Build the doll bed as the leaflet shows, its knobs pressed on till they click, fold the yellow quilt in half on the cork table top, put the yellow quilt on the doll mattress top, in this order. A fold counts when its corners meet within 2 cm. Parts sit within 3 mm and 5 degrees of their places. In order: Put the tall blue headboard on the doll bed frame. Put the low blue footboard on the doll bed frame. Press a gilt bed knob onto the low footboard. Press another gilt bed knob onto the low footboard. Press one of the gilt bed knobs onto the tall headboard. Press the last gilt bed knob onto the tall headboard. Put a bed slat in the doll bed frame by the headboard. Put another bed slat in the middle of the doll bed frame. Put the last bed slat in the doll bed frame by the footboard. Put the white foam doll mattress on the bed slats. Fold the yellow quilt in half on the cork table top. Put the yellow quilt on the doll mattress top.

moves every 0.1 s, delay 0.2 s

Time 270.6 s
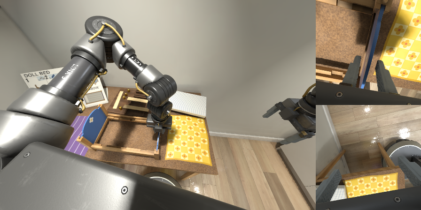C550 R623597302500600500492500400110e649513249 L503624313500600500599500488029e460527344

L484493525498484497500e462496503
L481505530497481496500
L481507531497481496500
L482507530498481496500
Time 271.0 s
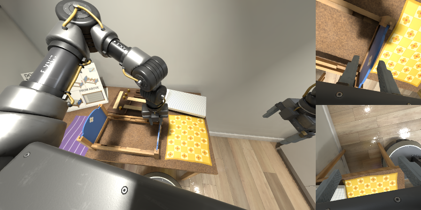C550 R623597302500600500492500400110e649513250 L498615321504600499600496506035e447518344

L482507529498481496500
L482506530498480496500
L482506530498481496500
L482506530498481496500
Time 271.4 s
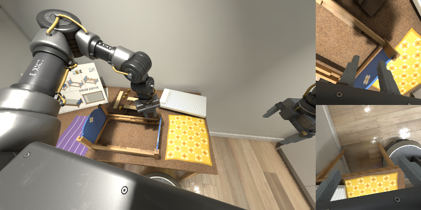C550 R623596302500600500492500400110e649513249 L490617333510599497594491533035e430523345

L481506530498481496500
L481506530498481496500e472508494
L482506530498481496500
L483506530499481496500
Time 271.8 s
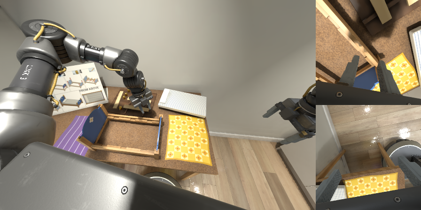C550 R623596302500600500492500400110e649513249 L483620346517598497581488558035e416528343

L482506530498481496500
L482506530498481496500
L481506531498480496500
L482506531498480496500
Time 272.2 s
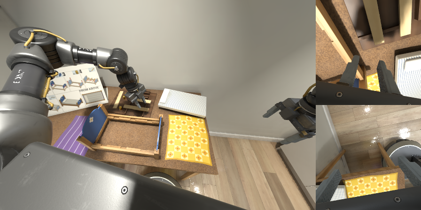C550 R623596302500600500492500400110e649513249 L476622358523597499561486578035e406532341

L482506531498481496500
L482506530498481496500
L481506530499481496500
L481506530499481496500e491506496
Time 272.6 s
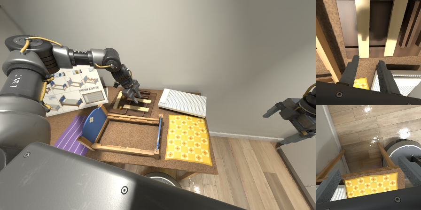C550 R623596302500600500492500400110e649513249 L468625371528596503536486592035e400536339

L482506531498481496500
L482505531498481496500
L481506531498481496500
L481506530498481496500
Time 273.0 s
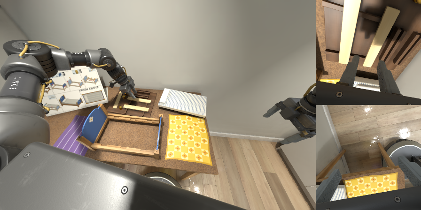C550 R623596302500600500492500400110e649513249 L461627384532594509509488599035e396539338

L481506531498480496500
L481506531498481496500
L481506531498481496500
R500500500 L481506531498481497500
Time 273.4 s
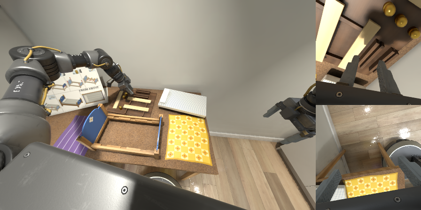C550 R623596302500600500492500400110e649513249 L454629395534593514484491598035e396543338

L481505532499480496500
L481506531499480496500
L482507529498482496500
L485510523498486497500
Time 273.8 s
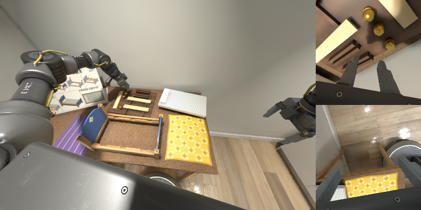C550 R623596302500600500492500400110e649513249 L446632408535592521457496590035e399548339

L490513516499490499500
L495510508
L499504503501498500500
L499500500
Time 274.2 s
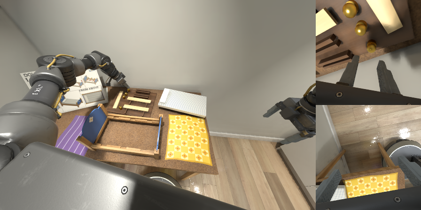C550 R623596302500600500492500400110e649513249 L439636418534591525439501579035e405553341

hold
hold
L501511501
L502521501
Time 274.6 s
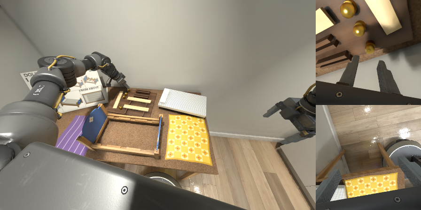C550 R623596302500600500492500400110e649513249 L439637419533590527438500578035e405554341

L501526500
L500522500500501500500
L500514499
hold
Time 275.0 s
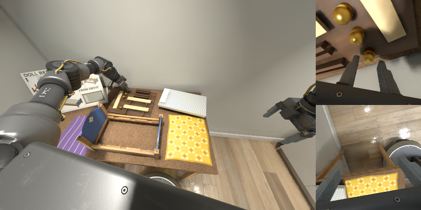C550 R623596302500600500492500400110e649513249 L440645419533591526438500578035e407558342

hold
L500499500500500500464
hold
hold
hold
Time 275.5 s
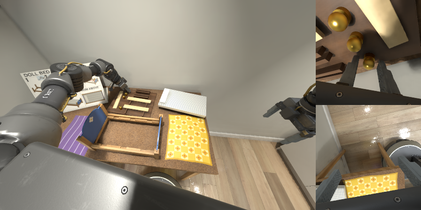C550 R623596302500600500492500400110e649513249 L440647419534591526439500579035e409561342

hold
hold
L502486498500502501500e496485500
L505473494500505502500e491476500
L509473488500511504500
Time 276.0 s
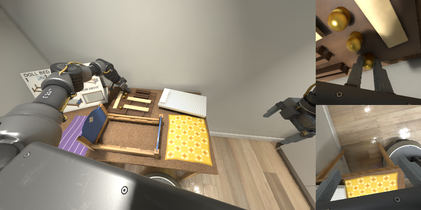C550 R623596302500600500492500400110e649513249 L440647419534591526439500579020e409561342

L513484483500516505500
L516491482500519506500
L516494481500519507500
L516494481500519507500
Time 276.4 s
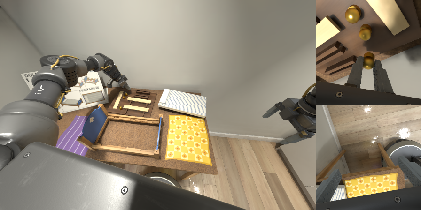C550 R623597302500600500492500400110e649513250 L443639415532592522450497587020e406553342

L515494480500519506500
L516494480500519506500
L515495481500519506500
L515495482500519506500
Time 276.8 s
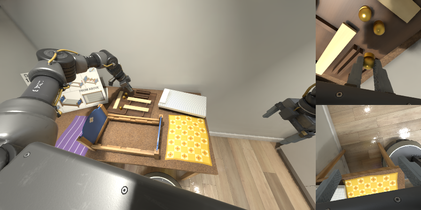C550 R623597302500600500492500400110e649513249 L449637408529595515473493596020e408547343

L515494481500519506500
L515494481500519507500e511483503
L515494481500519506500
L516494481499519506500
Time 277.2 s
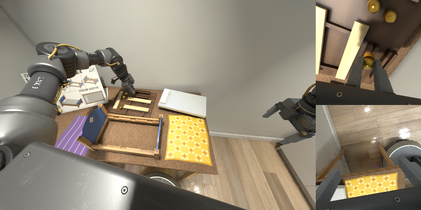C550 R623597302500600500492500400110e649513249 L456634399523597507504492600020e411543344

L516494481499519505500
L516494481499519505500
L515494481499519505500
L515494481499519504500
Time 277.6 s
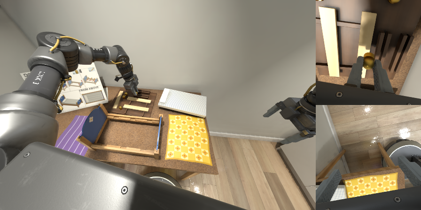C550 R623596302500600500492500400110e649513249 L462631391516599502532493595020e416536345

L515494480498520504500
L516494481498520503500
L516493481498520503500
L516494480497519503500
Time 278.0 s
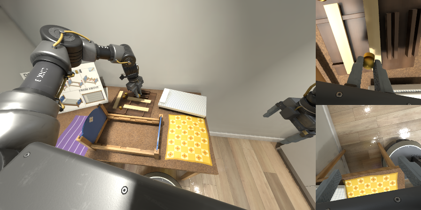C550 R623596302500600500492500400110e649513249 L468629383509600497557497582020e422532346

L516494480497519502500e516496502
L515494481497519502500e515498502
L516494481496520501500e516496501
L516494481496519501500e518494500
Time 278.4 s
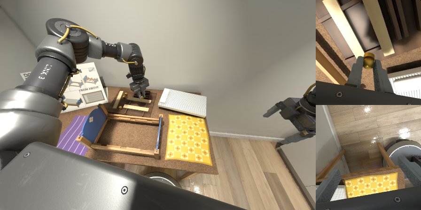C550 R623596302500600500492500400110e649513249 L475626375504600492577502563020e429529346

L516493481496519501500e519491499
L516493481496519500500
L516494480495520500500
L515494480494520500500
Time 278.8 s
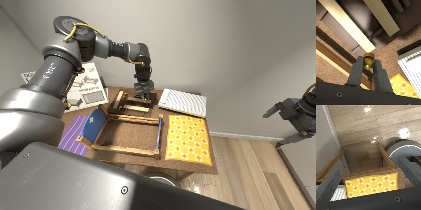C550 R623597302500600500492500400110e649513249 L482624367499599486592507539020e436527346

L515494481494519500500
L515494481494518499500
L516493481493519499500
L515493481493519500500
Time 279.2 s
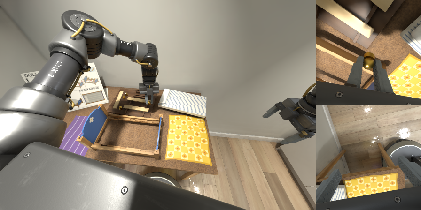C550 R623596302500600500492500400110e649513249 L488622359494598480599508511020e444524346

L515493481494519500500
L515494482494518500500
L515494482494518499500
L514494481493519499500
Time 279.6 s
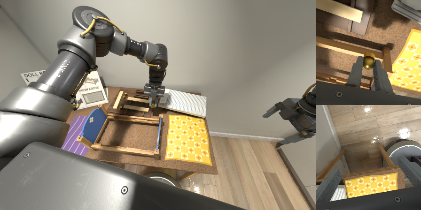C550 R623596302500600500492500400110e649513249 L494619351488596473598508483020e454522344

L514493481493519500500
L515494482494519500500
L515495483494518500500
L511503486495514500500
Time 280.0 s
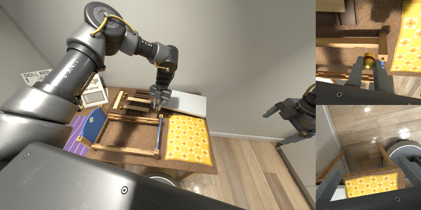C550 R623596302500600500492500400110e649513249 L500616344481593468590504457020e464520341

L507510491497509500500
L503510495498505499500
hold
hold
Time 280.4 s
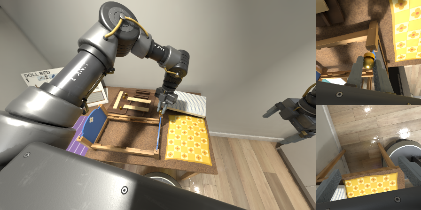C550 R623597302500600500492500400110e649513250 L505617338474591467579501439020e473520338

hold
hold
L500503500
L500506501501499501500
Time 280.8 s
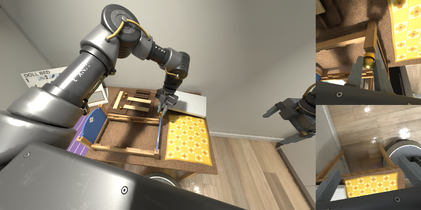C550 R623596302500600500492500400110e649513249 L506618338474591467578499438020e474521338

L500507501
L500505500
L500503499
hold
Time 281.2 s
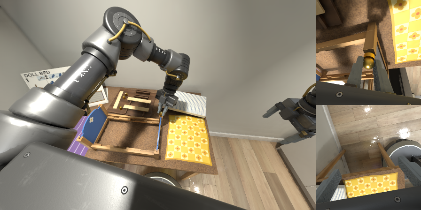C550 R623596302500600500492500400110e649513249 L506620338474591467579501438020e474522338

hold
hold
L500504500
L500507500
L500509500
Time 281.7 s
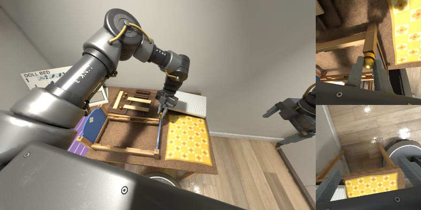C550 R623596302500600500492500400110e649513249 L506621338474591467579501438020e474523338

L499511500
L499512500
L500510500
hold
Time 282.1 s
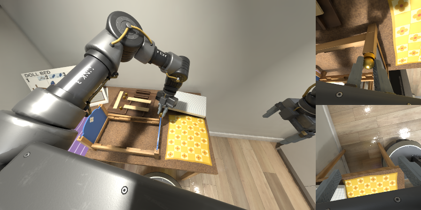C550 R623596303500600500492500400110e649513250 L506622338473591467579501438020e475524339

hold
L500502500e498497500
L500498500e498494499
L500497500
hold
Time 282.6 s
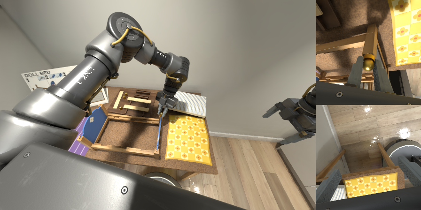C550 R623597302500600500492500400110e649513250 L506623338473591467579501438020e475524339

hold
hold
hold
hold
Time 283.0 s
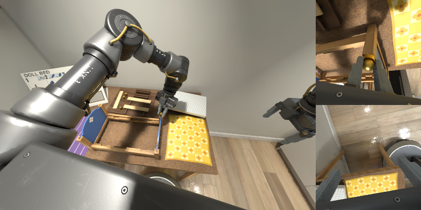C550 R623596302500600500492500400110e649513249 L506622338474591467579500438020e475523338

L500500500
L500501500500500500516
hold
hold
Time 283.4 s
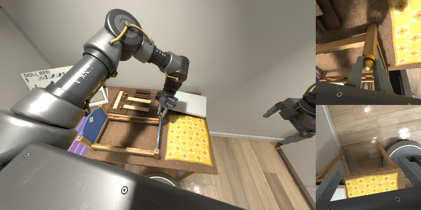C550 R623596302500600500492500400110e649513249 L506622338474591467579500438020e475523338

hold
hold
hold
hold
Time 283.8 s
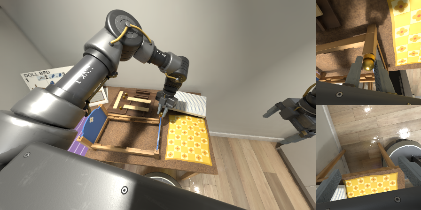C550 R623596302500600500492500400110e649513249 L506623338474591467579500438031e475523338

L500501500
hold
hold
hold
L499484499
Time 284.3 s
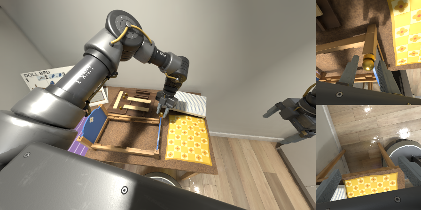C550 R623596302500600500492500400110e649513249 L506623338474591467579501438036e475523338

L499466500
L499452501501499500500
L497449502501497500500
L492455507503491500500
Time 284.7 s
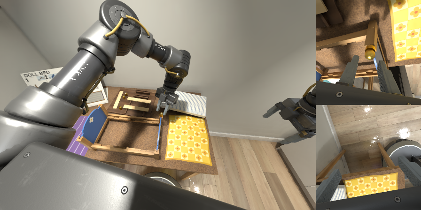C550 R623596302500600500492500400110e649513249 L505614338474591467579501438036e473519337

L486465513504485500500
L483478516505482500500
L482488517506481500500
L483494516506482500500
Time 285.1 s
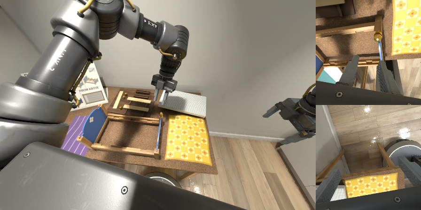C550 R623596302500600500492500400110e649513250 L502597342479593468587503451036e466506335

L484497516506482501500
L484499516507481501500
L484500517507481500500
L483501516506482500500
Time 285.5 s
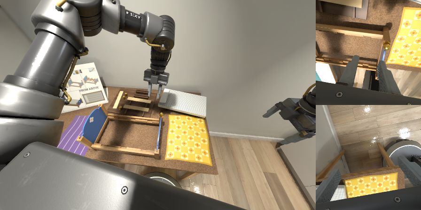C550 R623596302500600500492500400110e649513249 L495594348486595472597507476036e454505338

L482501516506482500500e476500502
L483500516506482500500
L483500517507482500500
L483500517506482500500
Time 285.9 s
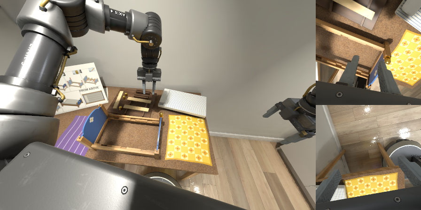C550 R623596302500600500492500400110e649513249 L488595355493597478600508503036e443506339

L483500517505481499500
L483500517505481499500
L482501517505481499500
L482500517504481499500
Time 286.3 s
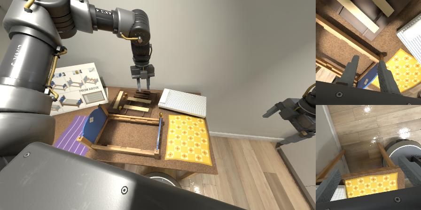C550 R623597302500600500492500400110e649513249 L481595362499599485595506531036e433507339

L483500516504481498500
L483500516503481498500
L482500517503481498500
L482500517502481497500
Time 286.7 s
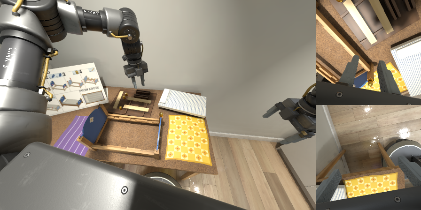C550 R623597302500600500492500400110e649513249 L474595369504600492583501556036e424509339

L483500516502481497500
L483500516501481497500
L483499516501481497500e485504497
L483500517500481496500e484504496
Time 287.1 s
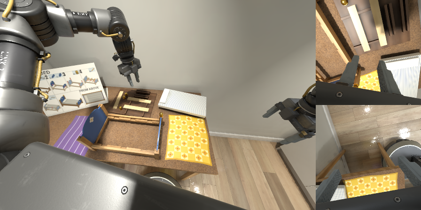C550 R623597302500600500492500400110e649513249 L467595376510599496565497576036e415512339

L483499517500482495500
L483500516500482495500
L483500516500481495500
L483500516499481495500
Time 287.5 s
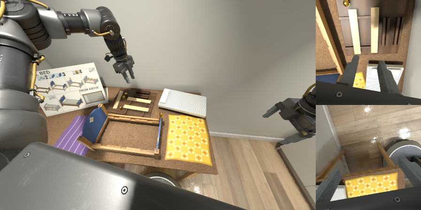C550 R623596302500600500492500400110e649513249 L460595382516599499545494589036e409514337

L483499516499481494500
L484500516499482494500
L483500516499482494500
L484499516499482494500
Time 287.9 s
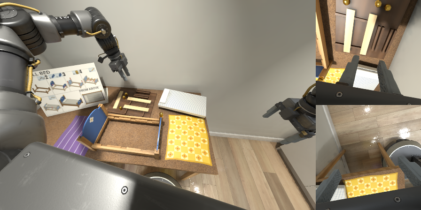C550 R623596302500600500492500400110e649513249 L454595389523597503519493598036e403518336

L483500517499481493500
L484501517499482493500
L483503516499482494500
L483507516499482494500
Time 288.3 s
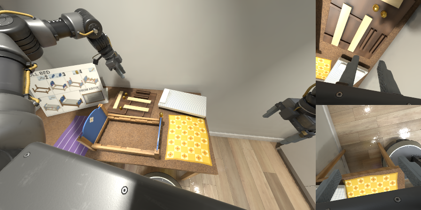C550 R623596302500600500492500400110e649513249 L446595397531595509488494599036e397522335

L483513517500481494500
L485527515499483494500
L487539513499486495500e492524500
L492549508500492497500
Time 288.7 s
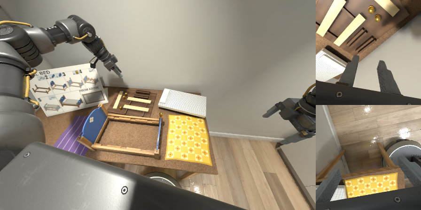C550 R623596302500600500492500400110e649513249 L439599404536592517462498592036e393527334

L497554503
L500555500
L500554499
L500546499
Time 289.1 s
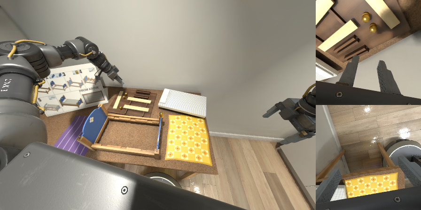C550 R623596302500600500492500400110e649513249 L436619407537591520453500588036e391539335

L500534499
L500518500
hold
hold
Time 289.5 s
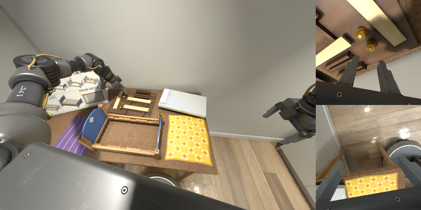C550 R623596302500600500492500400110e649513249 L436637406537591520453500588036e393550336

hold
L500500500
L500506501
L500517502
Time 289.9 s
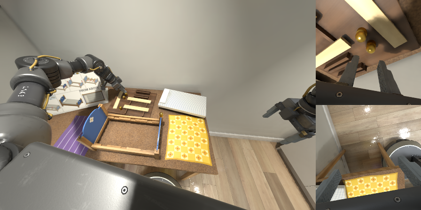C550 R623597302500600500492500400110e649513249 L436637407537591520453500588036e393551336

L501524502
L500525501e508512504
L500518501
hold
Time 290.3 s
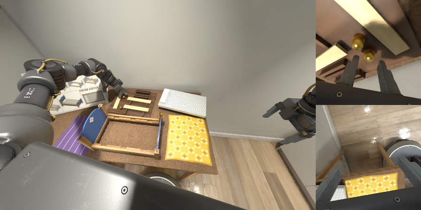C550 R623596302500600500492500400110e649513249 L436644407538591520453500588036e395555337

hold
L500499500
L500500500500500500464
hold
